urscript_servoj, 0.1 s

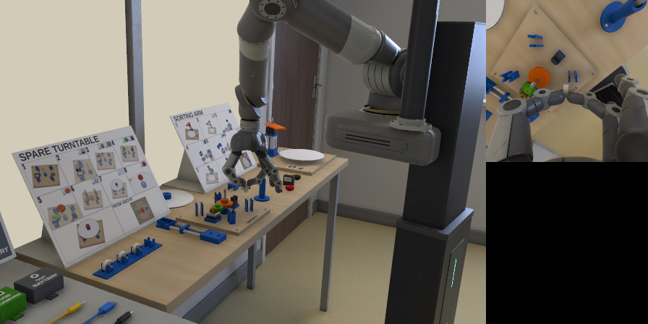R joints -69 60 -57 130 71 56 60, 435 114 903, 1 2 -100, -59 -81 -2, 3, tips 0 -16 158, 30 95 176, 0 10 160, -30 94 176. Torso joints 884. Base. Camera -429 1189 1356, 61 -75 -27, -77 -64 3
servoj([-1.1984, 1.0520, -1.0004, 2.2765, 1.2365, 0.9695, 1.0441])
rq_move(251)
set_thumb([0.000, -0.016, 0.158])
set_index([0.030, 0.095, 0.176])
set_middle([0.000, 0.010, 0.160])
set_ring([-0.030, 0.094, 0.176])
set_torso([0.884])
set_base([0.000, 0.000, 0.0000])

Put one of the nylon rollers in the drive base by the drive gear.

servoj([-1.1407, 1.0699, -0.9694, 2.2769, 1.2738, 0.9554, 0.9355])
rq_move(255)
set_thumb([0.000, -0.011, 0.156])
set_index([0.030, 0.096, 0.176])
set_middle([0.000, 0.003, 0.156])
set_base([0.000, 0.000, 0.0003])
